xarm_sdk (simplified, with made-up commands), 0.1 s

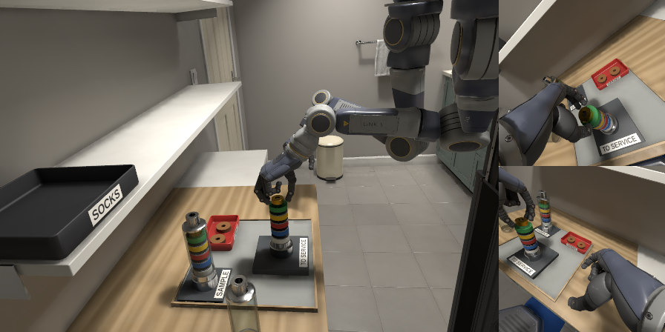R 378 -266 179, -8 42 -91, 98 20 0, 45, tips 15 6 125, 15 87 125, 6 44 74, -10 40 66, -21 39 59. L 428 -23 204, 0 -1 -100, -100 -6 0, 39, tips 15 -20 124, 24 -74 126, 6 -73 125, -10 -41 65, -22 -40 59. Base. Camera 346 735 632, 18 -90 -40, -98 -15 -10
right.set_servo_cartesian([378.2, -265.9, 179.3, 179.8, -25.1, 101.6])
right.set_gripper_position(394)
right.move_thumb(15.2, 5.7, 124.5)
right.move_index(15.3, 86.8, 125.3)
right.move_middle(6.3, 43.5, 74.2)
right.move_ring(-9.9, 39.9, 65.7)
right.move_little(-21.3, 38.5, 59.0)
left.set_servo_cartesian([428.3, -22.9, 204.2, 180.0, -0.8, -86.3])
left.set_gripper_position(345)
left.move_thumb(15.2, -19.7, 124.1)
left.move_index(23.8, -74.0, 125.5)
left.move_middle(5.9, -73.4, 125.1)
left.move_ring(-9.7, -40.6, 65.5)
left.move_little(-21.8, -39.8, 58.8)
base.move(0.0, 0.0, 0.0)

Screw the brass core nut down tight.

right.set_servo_cartesian([378.1, -265.6, 179.5, 179.8, -25.1, 101.6])
right.set_gripper_position(391)
right.move_thumb(15.7, 5.3, 124.5)
right.move_index(15.3, 87.0, 125.3)
right.move_middle(6.3, 43.6, 73.8)
right.move_ring(-9.9, 39.8, 65.7)
right.move_little(-20.8, 38.6, 58.9)
left.set_servo_cartesian([428.6, -25.1, 204.6, 179.5, -0.3, -63.6])
left.set_gripper_position(350)
left.move_thumb(15.5, -20.1, 124.2)
left.move_middle(5.8, -73.2, 125.1)
left.move_ring(-9.7, -40.6, 65.2)
left.move_little(-20.8, -38.8, 59.6)
base.move(-0.2, 0.0, 0.0)
